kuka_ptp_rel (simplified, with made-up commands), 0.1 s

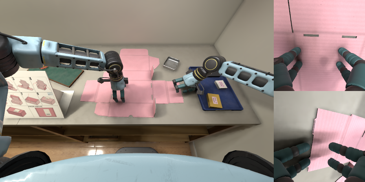R joints 71 65 -89 99 101 -62 -73, 457 -237 4, 0 41 -91, -17 90 40, 33, tips 19 -25 109, 19 25 110, -19 25 110, -19 -27 111. L joints 101 28 -120 103 -86 63 72, 433 87 16, 0 -1 -100, 100 1 0, 81, tips 19 49 130, 19 -48 130, -19 -49 131, -19 49 131. Torso joints 699. Base. Head 0 58. Camera 119 -3 535, 53 0 -85, 0 -100 0

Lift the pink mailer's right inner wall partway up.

R: PTP_REL {A1 -1.01, A2 2.37, A3 0.08, A4 3.14, A5 -2.52, A6 4.40, A7 0.38}
R: GRIP(33.8)
L: GRIP(81.6)
